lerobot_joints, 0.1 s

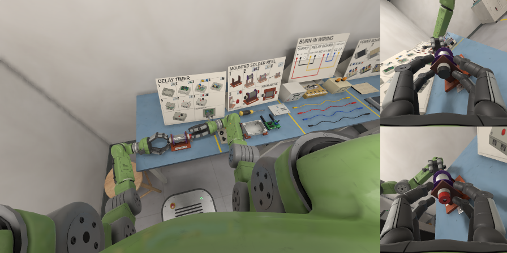R joints 22 -4 59 15 129 -142 80, 463 -106 75, -5 99 -13, 66 -7 -75, 38, tips 18 -27 147, 18 27 147, -18 27 147, -18 -27 147. L joints 16 -8 33 53 136 -133 -13, 436 47 72, 0 -100 0, -66 0 -75, 37, tips 18 26 146, 18 -26 147, -18 -27 147, -18 27 147. Torso joints 693. Base. Head -13 57. Camera 101 -15 726, 53 -12 -84, -22 -98 0
{"right_j1.pos": 21.8, "right_j2.pos": -4.0, "right_j3.pos": 59.3, "right_j4.pos": 15.2, "right_j5.pos": 129.4, "right_j6.pos": -142.2, "right_j7.pos": 80.4, "right_grip.pos": 30, "right_thumb_x.pos": 18.2, "right_thumb_y.pos": -26.7, "right_thumb_z.pos": 146.8, "right_index_x.pos": 18.4, "right_index_y.pos": 27.0, "right_index_z.pos": 146.6, "right_middle_x.pos": -18.4, "right_middle_y.pos": 26.7, "right_middle_z.pos": 146.6, "right_ring_x.pos": -18.4, "right_ring_y.pos": -26.7, "right_ring_z.pos": 146.5, "left_j1.pos": 15.8, "left_j2.pos": -8.1, "left_j3.pos": 32.5, "left_j4.pos": 53.0, "left_j5.pos": 135.9, "left_j6.pos": -133.5, "left_j7.pos": -12.8, "left_grip.pos": 29, "left_thumb_x.pos": 18.1, "left_thumb_y.pos": 26.3, "left_thumb_z.pos": 146.3, "left_index_x.pos": 18.4, "left_index_y.pos": -26.3, "left_index_z.pos": 146.8, "left_middle_x.pos": -18.4, "left_middle_y.pos": -26.7, "left_middle_z.pos": 146.6, "left_ring_x.pos": -18.4, "left_ring_y.pos": 26.9, "left_ring_z.pos": 146.5, "t1.pos": 692.8, "forward.pos": 0.0, "left.pos": 0.0, "turn_left.pos": 0.0, "pan.pos": -12.5, "tilt.pos": 57.3}

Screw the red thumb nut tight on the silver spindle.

{"right_j1.pos": 24.2, "right_j2.pos": -3.1, "right_j3.pos": 61.4, "right_j4.pos": 13.4, "right_j5.pos": 133.1, "right_j6.pos": -147.7, "right_j7.pos": 85.3, "right_grip.pos": 30, "right_thumb_x.pos": 18.2, "right_thumb_y.pos": -26.6, "right_thumb_z.pos": 146.8, "right_index_x.pos": 18.4, "right_index_y.pos": 26.9, "right_index_z.pos": 146.7, "right_middle_x.pos": -18.4, "right_middle_y.pos": 27.0, "right_middle_z.pos": 146.4, "right_ring_x.pos": -18.4, "right_ring_y.pos": -26.9, "right_ring_z.pos": 146.9, "left_j1.pos": 18.8, "left_j2.pos": -8.6, "left_j3.pos": 34.6, "left_j4.pos": 53.1, "left_j5.pos": 139.6, "left_j6.pos": -139.0, "left_j7.pos": -7.3, "left_grip.pos": 29, "left_thumb_x.pos": 18.1, "left_thumb_y.pos": 26.3, "left_thumb_z.pos": 146.4, "left_index_x.pos": 18.4, "left_index_y.pos": -26.2, "left_index_z.pos": 146.9, "left_middle_x.pos": -18.4, "left_middle_y.pos": -26.0, "left_middle_z.pos": 146.8, "left_ring_x.pos": -18.4, "left_ring_y.pos": 26.1, "left_ring_z.pos": 146.7, "t1.pos": 693.9, "forward.pos": -0.1, "left.pos": 0.0, "turn_left.pos": 0.0, "pan.pos": -12.5, "tilt.pos": 57.3}
